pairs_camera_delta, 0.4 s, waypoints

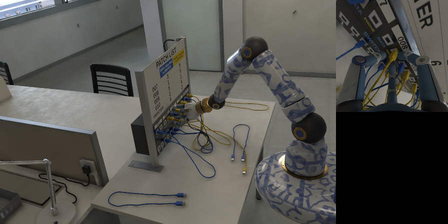R 34 30 1540, -74 31 59, 10 -82 56, 31, tips 0 -24 147, 20 11 146, -20 12 147. Base. Camera 938, -12 -87 -47

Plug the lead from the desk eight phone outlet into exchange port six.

position x=+109 y=-4 z=-61 rotation rx=-3.2 ry=-5.3 rz=-11.6 grip=+3 thumb thumb_x=+0 thumb_y=-1 thumb_z=+0 index index_x=+3 index_y=+2 index_z=+1 middle middle_x=-1 middle_y=+1 middle_z=+0 | base forward=+0 left=+0 turn_left=+0.0
